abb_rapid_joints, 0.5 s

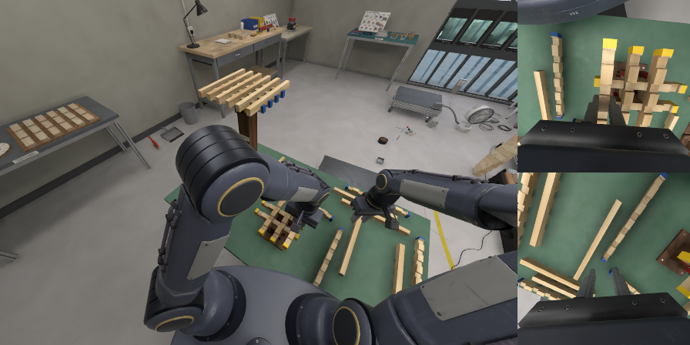R joints 7 18 -2 113 -26 49 -4, 398 -292 178, -1 0 -100, -22 98 0, 30. L joints -61 45 -20 104 0 47 21, 340 -76 170, 0 0 -100, 41 91 0, 17. Torso joints 541. Base. Camera 49 13 771, 64 13 -76, 20 -98 0
T_ROB_R: MoveAbsJ [7.5,18.4,-1.7,112.9,-26.1,48.7,-4.3], vmax, fine, tool0;
T_ROB_R: g_MoveTo 30.1;
T_ROB_L: MoveAbsJ [-61.0,45.2,-20.0,104.3,-0.2,46.5,21.1], vmax, fine, tool0;
T_ROB_L: g_MoveTo 17.1;
Set_torso [541.0];
Set_base [0.0,0.0,0.0];

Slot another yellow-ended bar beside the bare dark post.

T_ROB_R: MoveAbsJ [7.5,18.2,-1.7,113.1,-26.4,48.4,-4.6], vmax, fine, tool0;
T_ROB_L: MoveAbsJ [-60.4,46.4,-19.7,104.8,0.0,44.6,20.9], vmax, fine, tool0;
T_ROB_L: g_MoveTo 0.2;
Set_base [0.0,-0.1,0.0];
